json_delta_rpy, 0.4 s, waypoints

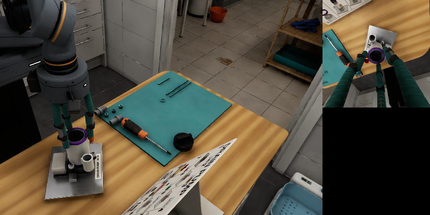R 432 50 158, 1 0 -100, 35 -94 0, 58. Base. Camera 880 -180 672, -47 60 -65, 74 67 8

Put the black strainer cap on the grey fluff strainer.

{"arm": {"position": {"x": 0.2, "y": -0.1, "z": 0.0}, "grip": 0.53}}
